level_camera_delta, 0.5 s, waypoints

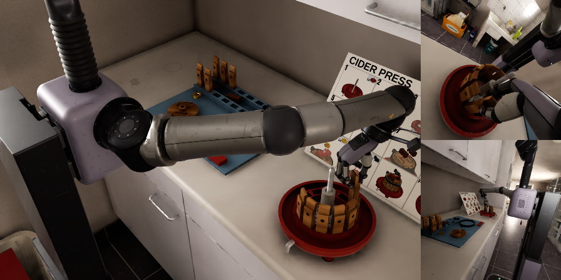R 277 738 742, 11 99 -6, -98 10 -17, 10, tips 12 27 105, 20 50 105, 6 50 105, -8 36 47. Base. Camera 868, -4 63 78, 100 7 0

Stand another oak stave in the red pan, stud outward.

R501504495507500501490t500511497i498495498m499493497r500500500 B500500500
